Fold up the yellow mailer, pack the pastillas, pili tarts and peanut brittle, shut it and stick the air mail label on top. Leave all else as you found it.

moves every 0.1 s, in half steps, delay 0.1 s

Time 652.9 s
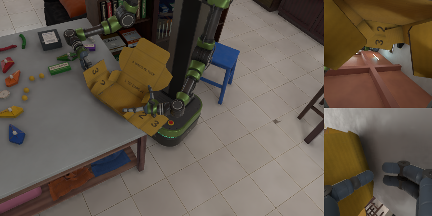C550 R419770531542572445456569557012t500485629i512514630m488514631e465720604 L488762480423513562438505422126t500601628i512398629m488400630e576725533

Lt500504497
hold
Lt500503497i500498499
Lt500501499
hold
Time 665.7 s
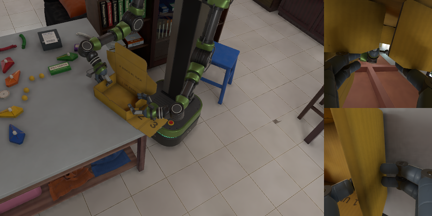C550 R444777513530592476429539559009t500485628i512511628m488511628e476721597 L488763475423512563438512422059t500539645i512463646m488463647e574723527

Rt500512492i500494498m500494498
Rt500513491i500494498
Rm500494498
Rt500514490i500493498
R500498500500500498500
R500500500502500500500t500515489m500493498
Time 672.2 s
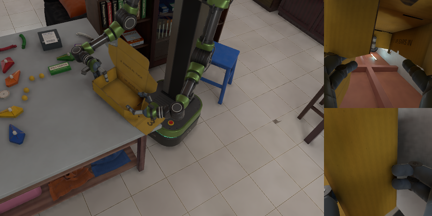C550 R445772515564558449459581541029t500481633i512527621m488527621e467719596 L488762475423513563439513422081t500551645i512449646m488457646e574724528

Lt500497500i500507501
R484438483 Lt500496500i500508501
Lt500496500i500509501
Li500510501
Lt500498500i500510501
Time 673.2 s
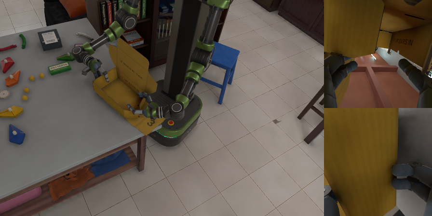C550 R445772515564558449459581541029t500481633i512527620m488526621e467719596 L488762475423512563438514422071t500544646i512455647m488457646e574724528

Li500510500
R483444485470498484500 Lt500500499
R483454487478498494500
R485466489486496503500
R488478492493496507500 Li500508501
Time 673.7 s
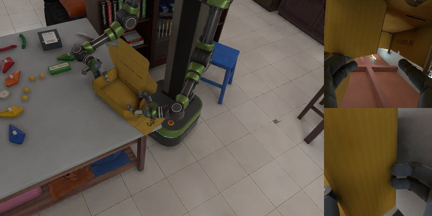C550 R444772515561562450455579543027t500482633i512526622m488526622e468719597 L488762475423513563438514422069t500544645i512458646m488457646e574724528

R495494497498496509500 Lt500501500
R500508502504498507500 Li500505500
R506526509507498507500 L502512508
R510536510512498510500t500514489m500482498 Li500504500
R508530509510498508500i500483496m500484496 Li500502500
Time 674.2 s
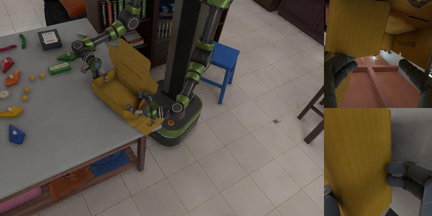C550 R442773514549577458441564549017t500485630i512519629m488519629e471720598 L488763475423513563438512422069t500545645i512461647m488457646e574724528

R507522507505498505500t500513490 Li500501500
Rt500512491i500486494 Li500500501
Rt500510493i500490497m500491497
Rt500509494i500493498m500495499 Li500499500
R503500504t500507495i500495500m500497500
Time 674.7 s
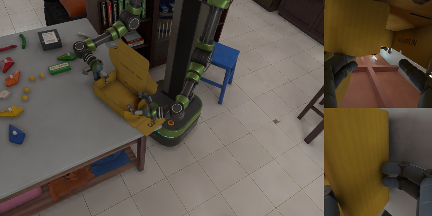C550 R443776515546580461439561551012t500484630i512514627m488513627e472721598 L488763475423512563438512422070t500545645i512459647m488457646e574724528

Rt500506496i500496500
R504502501505500505500t500505496m500498500 Lt500501501i500499500
R504506499515502515500t500505497
R505510497524502526500t500504497 Li500499500
R504514497527504531500t500505497m500498500 Li500499499
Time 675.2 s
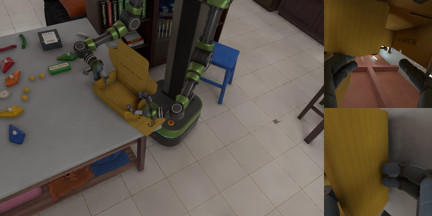C550 R443777515542584465436555554013t500484630i512514628m488513628e473721598 L488763475423512563438512422071t500545646i512458647m488457646e574724528

R505516497529504533500 Li500499500
R504516497530504535500t500503498 Lt500499500i500498500
R503512495533502524500t500502499
R501506496537500511500t500501499i500497498
R501502496540500494500i500496499 Lt500500499
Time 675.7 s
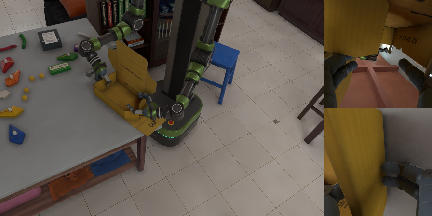C550 R443780515525595483429531564011t500485629i512513629m488513629e476722597 L488763476423512563438511422071t500544646i512456647m488457646e574724528

R499500496543500483500t500501500i500497499m500497499
R500498498544498477500
R500496498544498475500i500497499
R500496500536498478500t500507497i500494497m500493497 Lt500501500
Rt500513492i500490494m500490494
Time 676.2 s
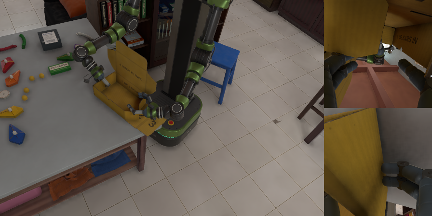C550 R443780515536593506432522570010t500485629i512513628m488513629e469717587 L488763475423512563438511422070t500544645i512456647m488457646e574724528

R499498504512500491500t500514491i500488493m500488492
R499500504507500496500t500512493i500488494m500487493
Rm500487492 Lt500501500
hold
Lt500501500
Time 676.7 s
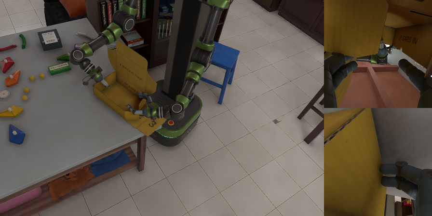C550 R443779515541590515432519571006t500488629i512511627m488511628e465713582 L488763475423512563438511422071t500544645i512456647m488457646e574724528

Rt500512493
Lt500501500
Li500501500
Lt500501500
Rt500512494i500488493m500488491
R501498504
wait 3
R500504502503500495500
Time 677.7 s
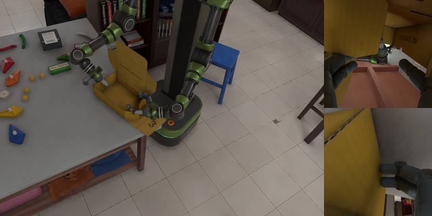C550 R443779516541590515432519571005t500487630i512509627m488509627e465713582 L488763475423512563438511422071t500545645i512456647m488457646e574724528

R500510502507500493500
R500516502510500490500t500512494i500489492
R500518500510502490500
R500522500512502489500
R500526500510500490500
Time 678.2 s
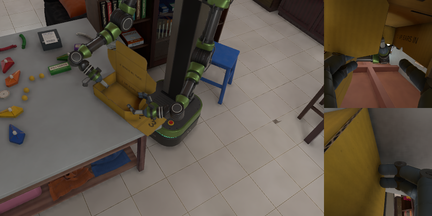C550 R442780516545587519433519572005t500486630i512509625m488509625e462711579 L488763476423512563438511422071t500545645i512457647m488457646e574724528

R502524502509500492500
Rt500516486i500493501m500493500
hold
Lt500500501i500499500
R502512502
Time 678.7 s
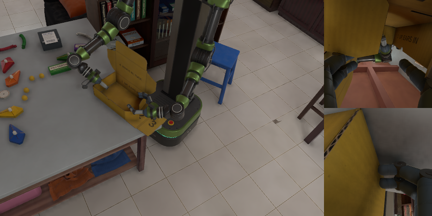C550 R442782516548585522434518573005t500486629i512508625m488509624e458707575 L488763476423512563438511422071t500545645i512457647m488457646e574724528

R502512502
Lt500499500
hold
R502512502502502498500
R502514502505502495500
R502514502508502490500 Lt500500499
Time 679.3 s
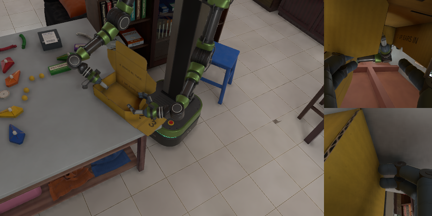C550 R442782516548585523434518573005t500486628i512509626m488509625e458706575 L488763476423512563438511422071t500544646i512457647m488457646e574724528

R502514502510504488500
R502514502510506490500
R502514502509506492500 Lt500501500
hold
hold
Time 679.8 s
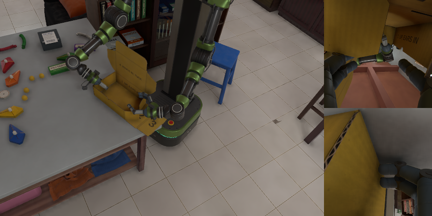C550 R442782516551582526435517574006t500486628i512509626m488509626e455703571 L488763476423512563438511422070t500544645i512457647m488457646e574723528

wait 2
Li500498500
hold
R503518505
R503522505503506493500
R505524505
R506526507503506495500
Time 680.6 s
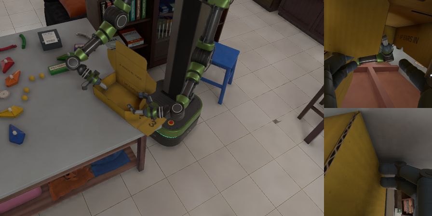C550 R442782515550582526435517574006t500487628i512509627m488510626e455702571 L488763476423512563438511422071t500545645i512457647m488457646e574723528

R506526507
hold
Rt500515490
R506524509
hold
Li500497500
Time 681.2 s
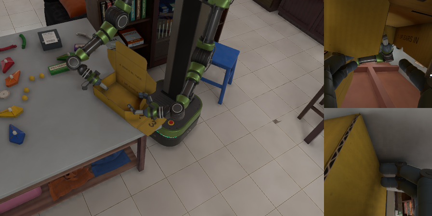C550 R442783515549583525435516574006t500487627i512510627m488510627e455703572 L488763476423512563438511422071t500545645i512457647m488457646e574723528

hold
R506524509507506494500
R506524509512506500500
R506524509515506503500
R506524509518506507500
R506524509518504507500 Li500498500
R506522509516504509500
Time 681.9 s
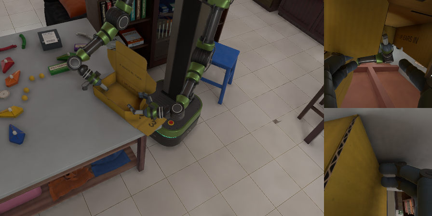C550 R442783515545584529435509575005t500488627i512509627m488511627e457704572 L488763476423512563438511422071t500545645i512456647m488457646e574724528

Li500499500
R506522509509504502500
hold
hold
hold
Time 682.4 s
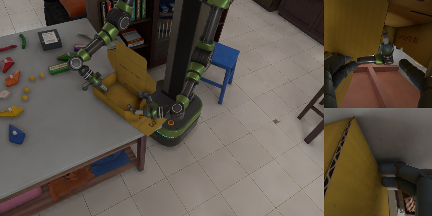C550 R442783515543584532436504577005t500487627i512509627m488511627e458705572 L488763476423512563438511422071t500545645i512456647m488457646e574724528

R506522509510500498500 Li500499500
R506520511511500496500 Li500499500
R506520511515500493500 Lt500500501i500501500
R508520511516500490500
hold
Li500499500
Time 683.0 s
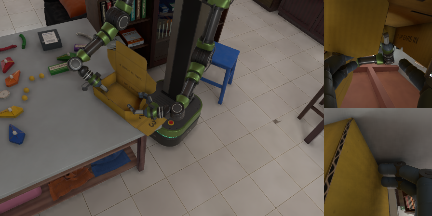C550 R442783515545583534436504577005t500487627i512508627m488511627e456703570 L488763476423512563438511422071t500545646i512457647m488457646e574724528

Li500499500
R509520512 Lt500500499
hold
hold
hold
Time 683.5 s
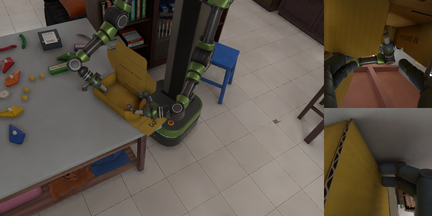C550 R442783515546582534436503577005t500487627i512508627m488511628e455701569 L488763476423512563438511422070t500544646i512457647m488457646e574723528

hold
R507512507498490502500
R507504503488484509500t500512494i500494499m500492498 Li500498500
R504498501477478515500t500510495i500496499m500493498 Lt500501500
R504492497470478521500t500508496i500497500m500495499
R504492497464484526500t500507496i500497499m500496499
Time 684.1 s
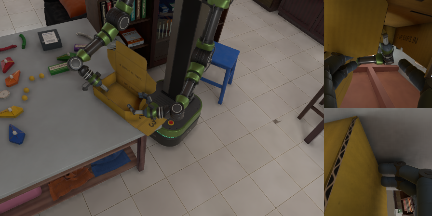C550 R442783515540587530432507573005t500487627i512509628m488510628e461708575 L488763475423512563438511422071t500544645i512455647m488457646e574724528

R504492497463492528500t500506497m500497499 Li500501500
R502494500459496529500t500505498m500497500
R502496500457500529500i500496497
R502496502457500529500t500504498 Li500502500
R502498500457502529500m500497499 Lt500501500
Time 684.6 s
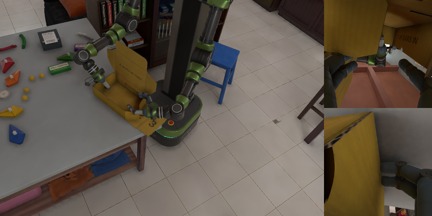C550 R442782514524596511426511567006t500488628i512511630m488511629e470717585 L488763475423512563438511422071t500545645i512455647m488457646e574724528

R502496502454500526500
R502494502453498522500t500503498
R500492502451496518500m500497499
R500490500450496516500 Li500501500
R500490500450496516500t500504498
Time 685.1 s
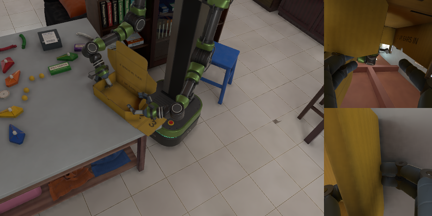C550 R441782513507597479423519561007t500487628i512511630m488511629e482724601 L488763475423512563438511422071t500545645i512456647m488457646e574724528

R500490500450496516500m500498499
R500490502450496516500
R500492502450494514500
R502492502449490511500
R500492502450484506500
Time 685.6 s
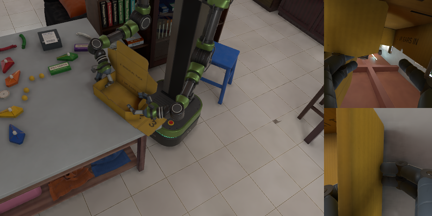C550 R441780512499586449419529551009t500486629i512512630m488512629e489726610 L488763475423512563438511422071t500545645i512456646m488457646e574724528

R500490502449482502500
R501490504451480500500
R503492504463484498500
R503494504475490499500
hold
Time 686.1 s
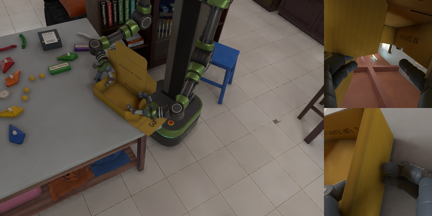C550 R441778512504570429415539534011t500486629i512514630m488514630e489726611 L488763476423512563438511422071t500545645i512456646m488457646e574724528

R502500502
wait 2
Rt500507496i500491495m500493497
Rt500512493i500487493m500489495 Lt500500501
R502506502494496501500t500514491i500486492m500487494
R502510500493496504500 Lt500499500
